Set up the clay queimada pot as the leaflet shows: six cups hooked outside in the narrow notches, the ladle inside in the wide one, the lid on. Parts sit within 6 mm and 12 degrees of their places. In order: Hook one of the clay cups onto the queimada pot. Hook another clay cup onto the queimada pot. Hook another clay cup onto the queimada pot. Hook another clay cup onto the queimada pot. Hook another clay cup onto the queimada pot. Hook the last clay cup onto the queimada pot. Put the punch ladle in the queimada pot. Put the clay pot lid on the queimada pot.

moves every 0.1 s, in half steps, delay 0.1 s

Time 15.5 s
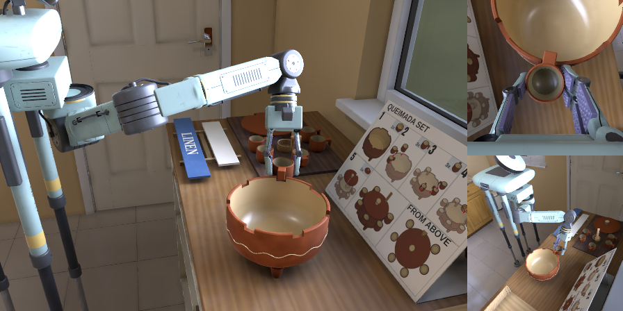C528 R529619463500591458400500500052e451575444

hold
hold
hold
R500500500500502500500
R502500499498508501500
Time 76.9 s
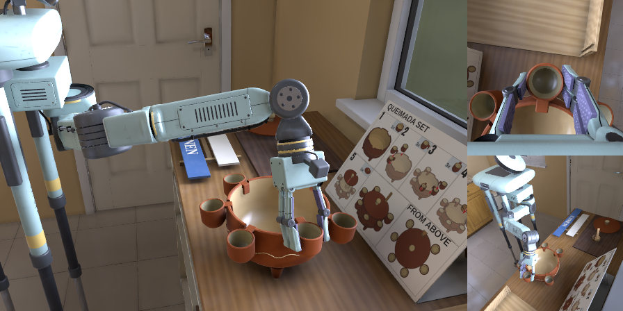C528 R533615395516590459407500463052e435581428

R498510505
R497510504500498500500
R497510504
R497510504
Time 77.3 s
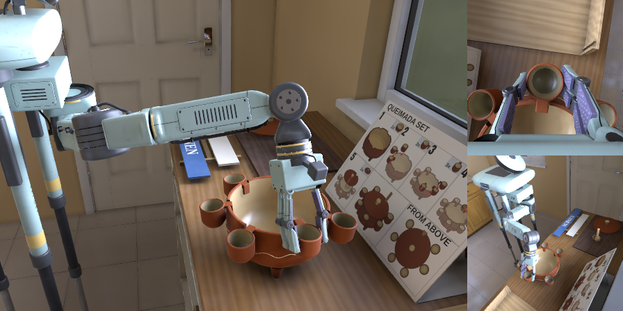C528 R532617396516590459407500462052e434582427

R498510501
R498510501
R501510502
R501510502
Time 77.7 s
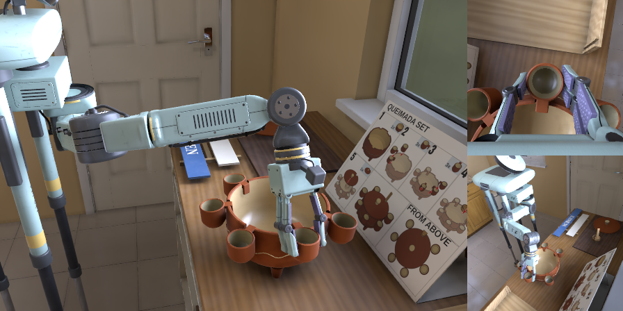C528 R532620396516590460407500462052e433583426

R500512500
R499512498
R500510500
R501510502
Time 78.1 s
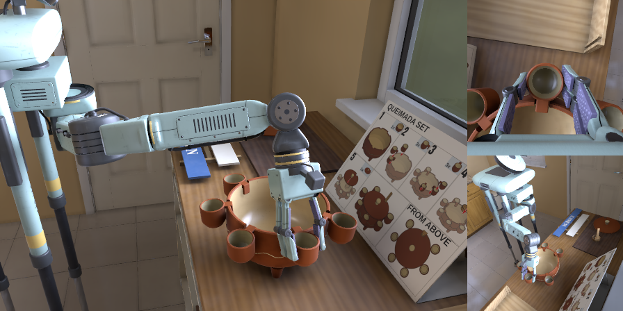C528 R532622396516590459407500462052e433584426

R500510500
R500506500
hold
hold
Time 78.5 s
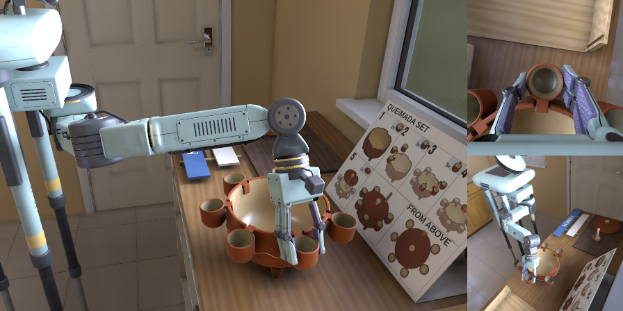C528 R532624396516590460407500462052e433584426

R500500500500500500510
hold
hold
hold
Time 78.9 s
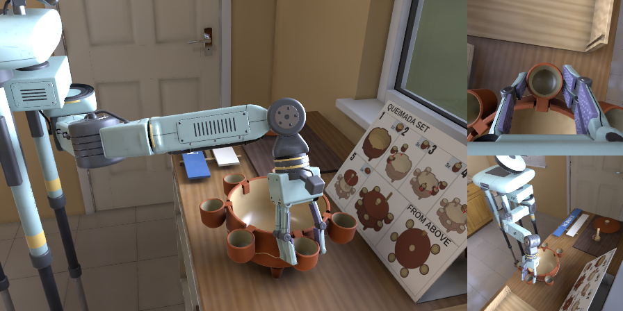C528 R532624396516590460407500462062e433584426

hold
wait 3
R498480505
R497458511
R496444521
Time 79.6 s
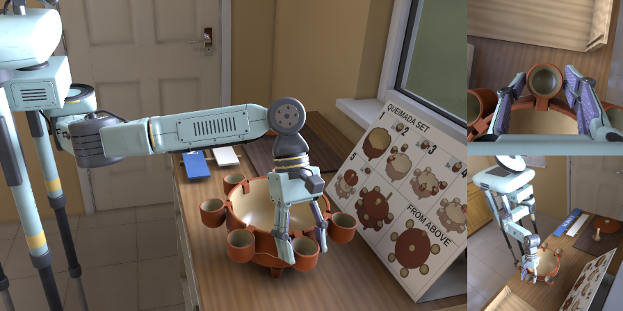C528 R532621397516590460407500462063e433582426

R497442531500500500477
R500448557497498499500
R503454583495496498500
R504460597495496498500
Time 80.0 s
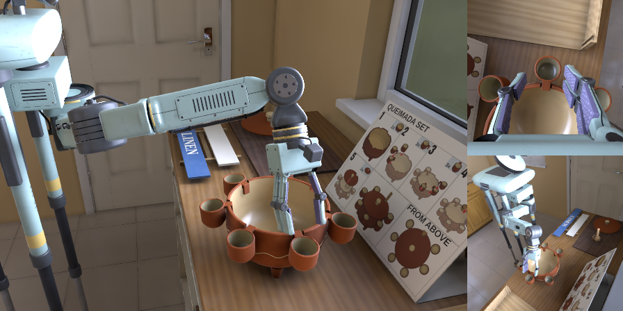C528 R532609407518589459408500461055e433576429

R505464598496496497500
R504468601496496497500
R505472603495496498500
R505474603496496500500
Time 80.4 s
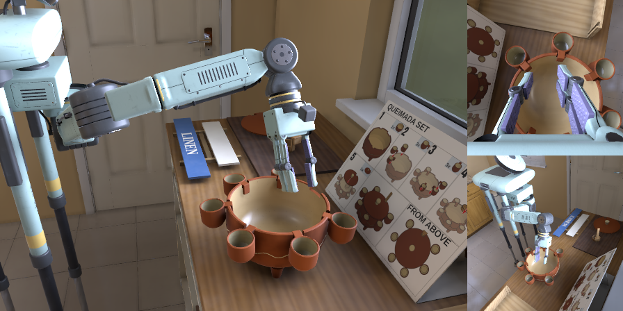C528 R532602428521587455409500458040e435569434

R507476602497494499500
R505480603496494497500
R504482605496496497500e531488535
R505486603495496498500
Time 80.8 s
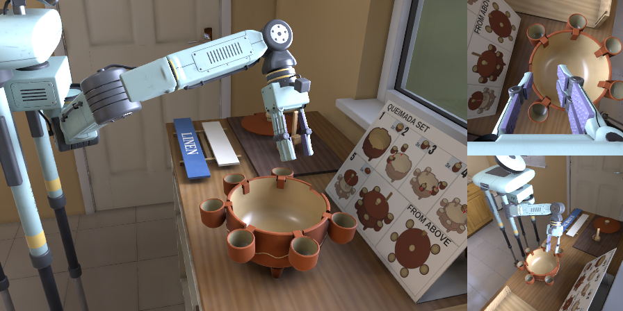C528 R533597451524585453411500455040e441565442

R506490604495496498500
R504492605496496497500
R504494605496496497500
R505498603496496497500
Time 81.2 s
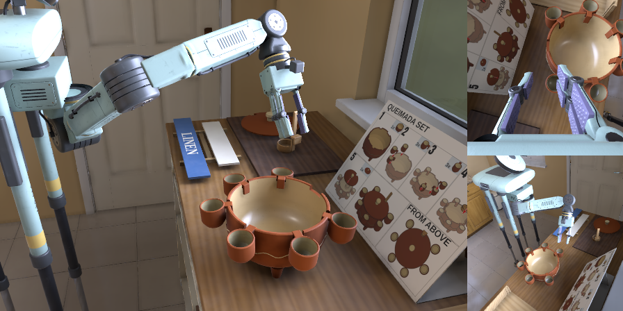C528 R534594474527583451412500452040e449562452

R505500603496496497500
R504500605495496496500
R504500605495494496500
R505500607495494498500
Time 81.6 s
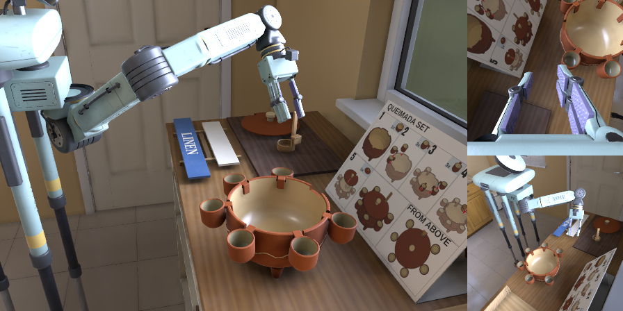C528 R535594497530580449414500449040e457561466

R507500606496496497500
R507504606495496496500
R503508604495496496500
R503514604495494496500
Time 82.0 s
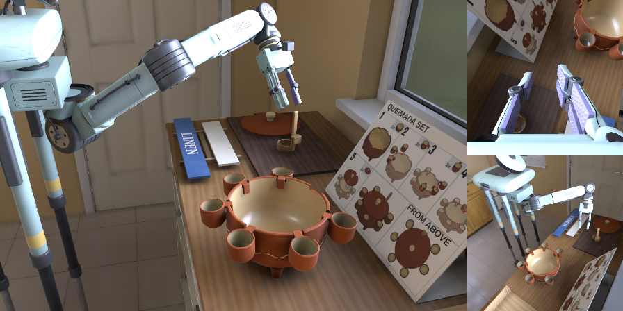C528 R536595520534578447415500447040e464562484

R504520605495494496500
R505530598495494496500
R504542597495494496500
R504554585495494496500
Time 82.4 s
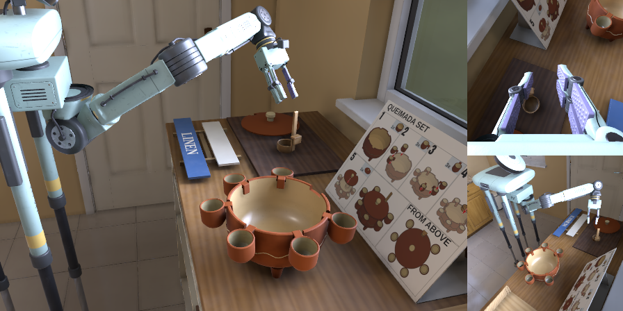C528 R537600543538575445417500444040e469567502

R504560573495494496500
R503552551
R501540534499498498500
R501520513499498498500
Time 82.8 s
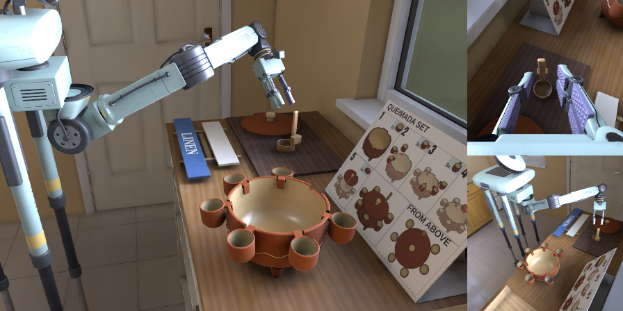C528 R538612557541572444419500441040e471573512

hold
hold
hold
R508510489500498500500
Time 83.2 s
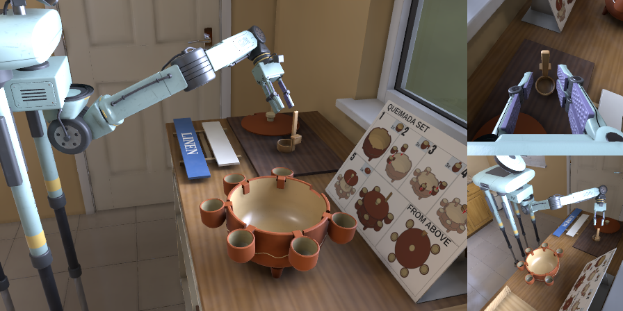C528 R538614558541571444419500441040e471573512

R515518478500496500500
R522524469
R524524468
R523524471
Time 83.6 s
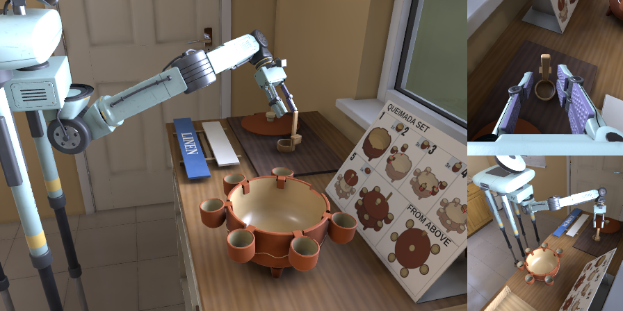C528 R542618553542571444421500439040e473575507

R519524473
R517520477
R514514483
R511510487
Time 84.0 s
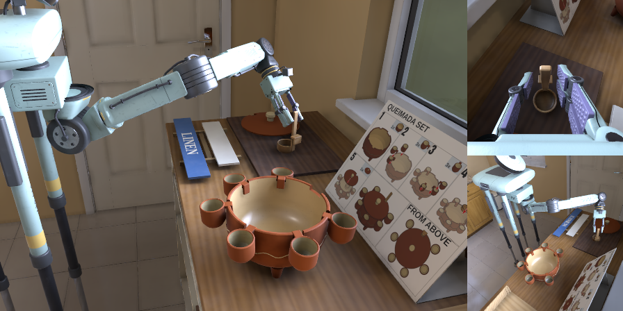C528 R546622548542572444421500439040e474577504

R509510488
R507506492
R503502496
hold
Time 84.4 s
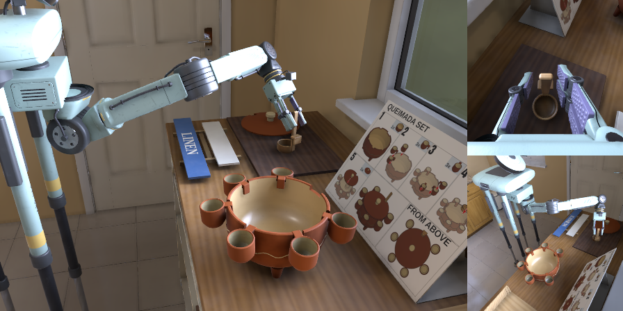C528 R547624546542571444421500439040e474577503

R500500500500500500469
hold
hold
hold
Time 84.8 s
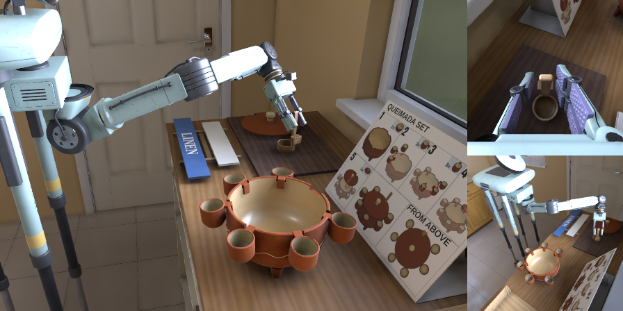C528 R547624545542571444421500439029e474577503

hold
hold
hold
hold
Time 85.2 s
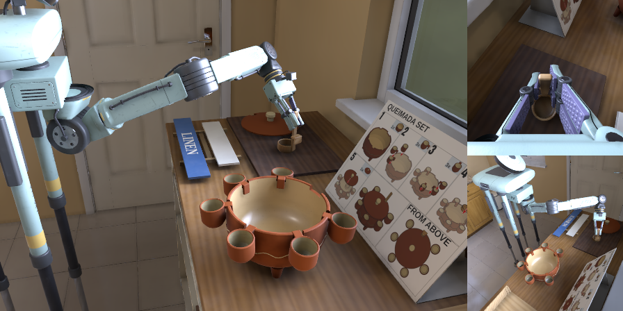C528 R547624545542571444421500439015e474577503

hold
hold
R500478500
R499456498
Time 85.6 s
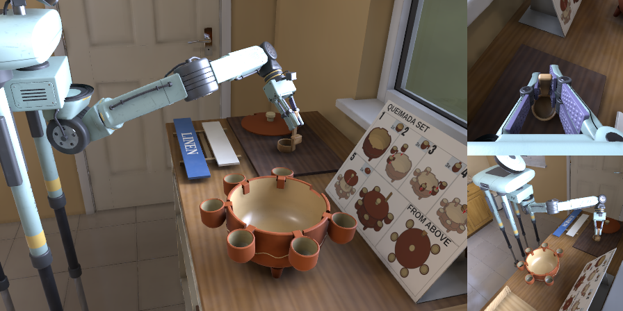C528 R547622545542571444421500439014e474577503

R498440488500494500500
R497434470500488500500
R494432448500478500500e478464423
R493432430501470502500e476478392
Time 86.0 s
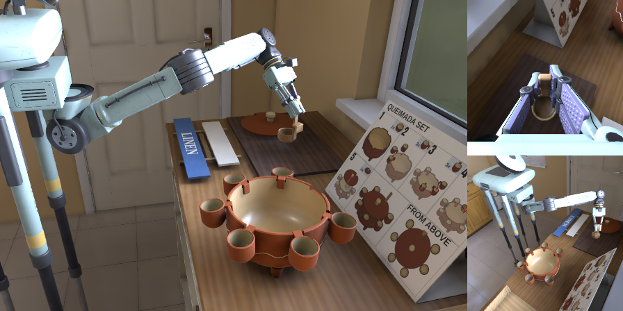C528 R547608539548571449427500432014e470569494

R492438420501466502500e476494378
R494442416500466500500e469502380
R493446414500464500500e465514384
R491450411498464501500e460522387
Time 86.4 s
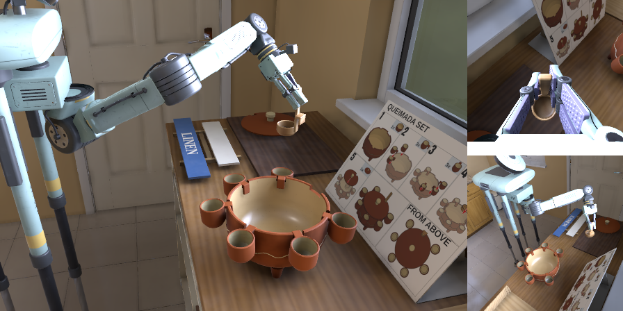C528 R545595522560572464448500415014e463569468

R490454405498464501500e450522390
R491464406500466500500
R492472404500466500500
R491478402500464500500
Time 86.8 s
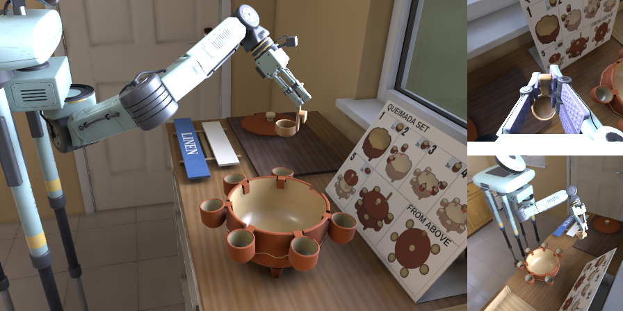C528 R543587501567571481473500404014e451575445

R488488401500464500500
R489496398500466500500
R490500396500466500500
R489500398500466500500e442548445
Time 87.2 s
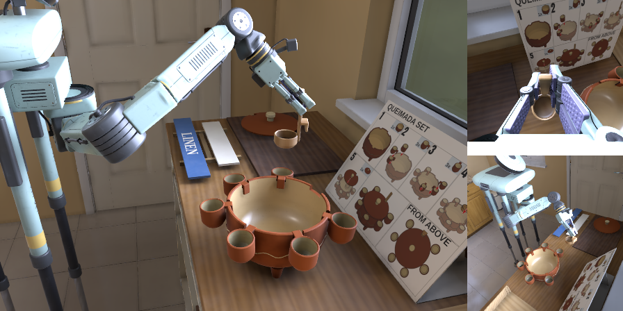C528 R540585478570571499499500400014e437585428

R488500397500466500500e448544456
R487500399500466500500
R489502398500466500500
R489502398500466500500
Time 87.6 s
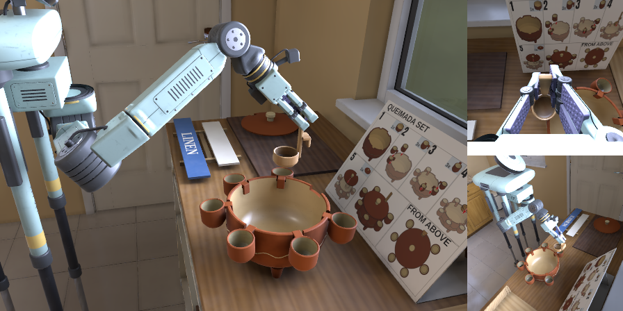C528 R537585456568571518525500403014e427595420

R490504405500466500500
R493510414497468499500
R506526446497478499500
R519542476498490501500
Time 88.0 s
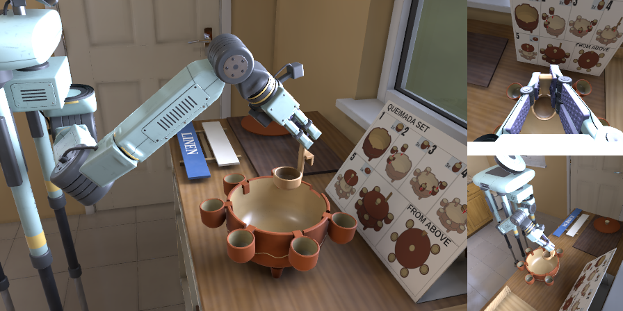C528 R536587438563571532546500411014e427600419

R525550500498496501500
R526550510
R523544512
R518538511
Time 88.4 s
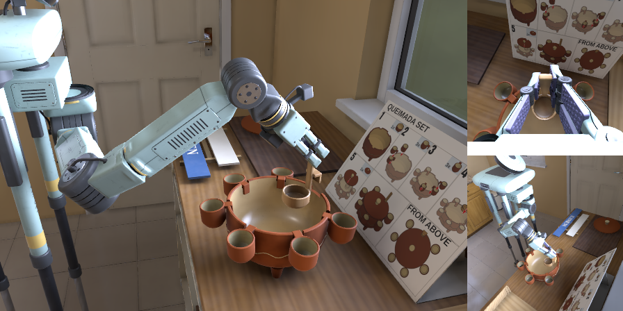C528 R542598439562571533548500412014e429606419

R510520506
hold
hold
hold
R501504502
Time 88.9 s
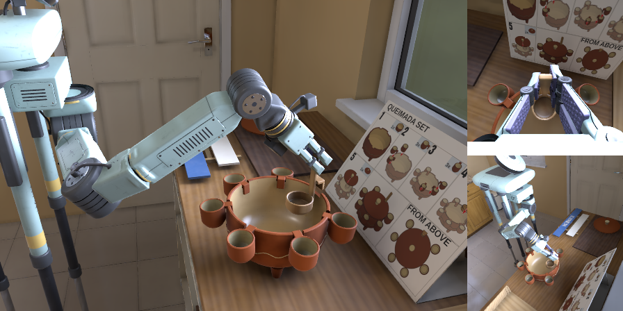C528 R543601440562571533548499412014e430607419

R502508503
R505510504
R505508504
R504510503
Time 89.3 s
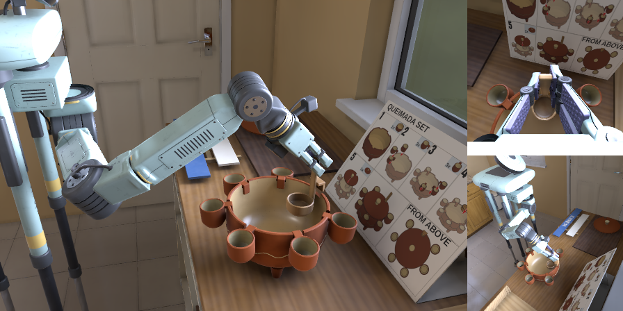C528 R544603441562571533547499412014e430608419

R502510503
R501510502
R501510502
R500512500
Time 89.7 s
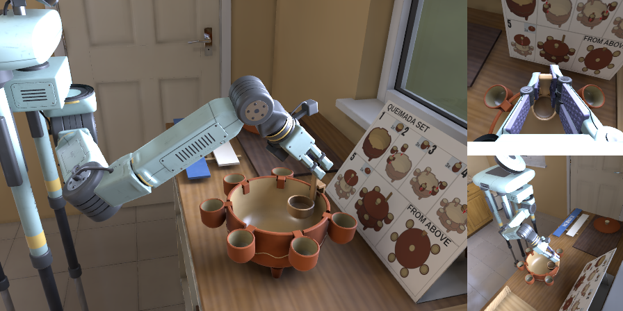C528 R544605441562571533547499412014e430610419

R500512500
R500512500
R500512500
R499510498
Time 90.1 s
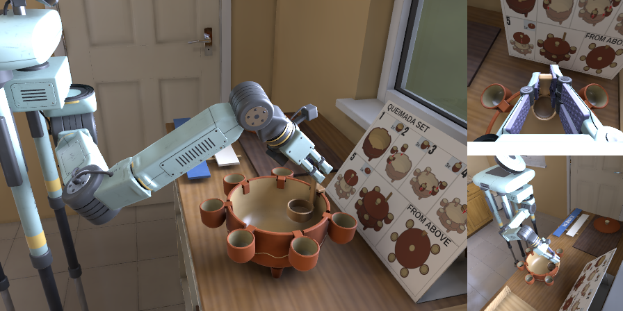C528 R544608441562571533548499412014e429612419

R500510500
R500510500
R500506500
R500502500
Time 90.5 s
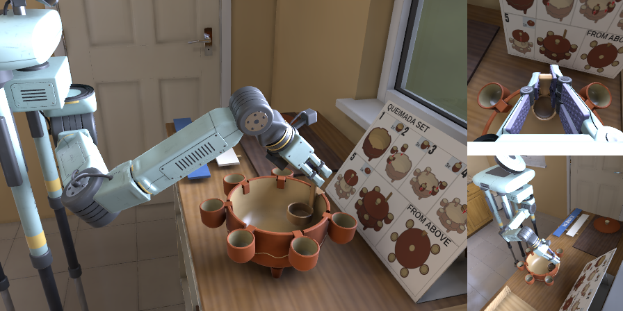C528 R544610441562571533547499412014e429613419

hold
hold
R500500500500502500525
hold
hold
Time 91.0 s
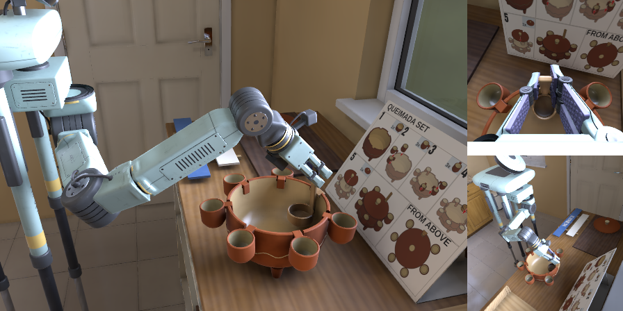C528 R544610441562571532547499412022e429613419

hold
hold
hold
hold
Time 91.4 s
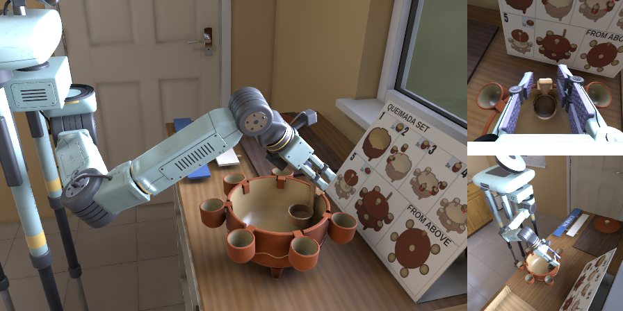C528 R544610441562571532547499412039e429613419

hold
R483488491
R467474482
R460460477
R461448480500498500515
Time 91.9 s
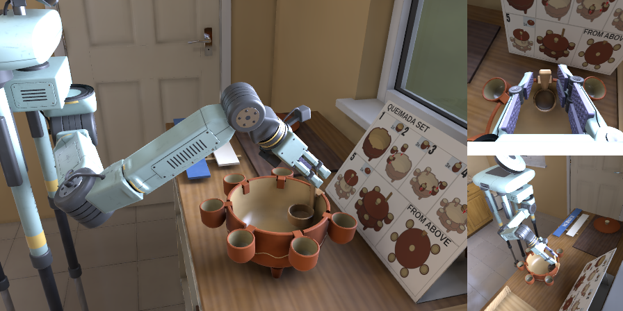C528 R539605438563571532547499411039e425611417

R477426499
R489414522
R496426558500496500500
R496452587500492500500
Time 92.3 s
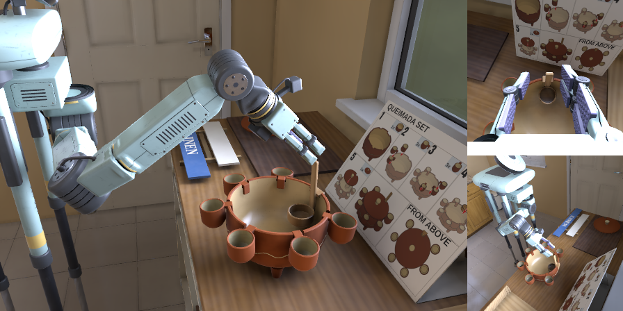C528 R535588443562571534548499412054e426601418

R499478604500490500500e526490513
R497492609500490500500e528498514
R496498612500492500500
R495500610500492500500
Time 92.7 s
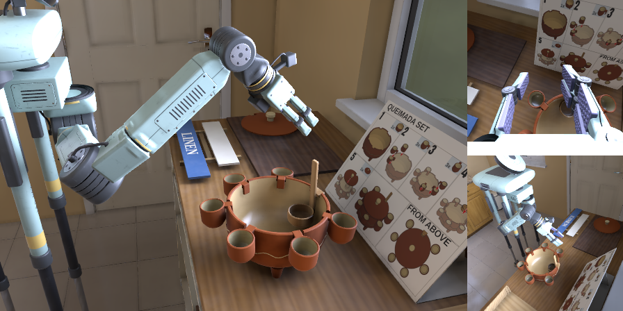C528 R534585466560571537554499416054e431599421

R495500610502490499500
R495500610502490499500
R494500609500490500500
R494500611500490500500
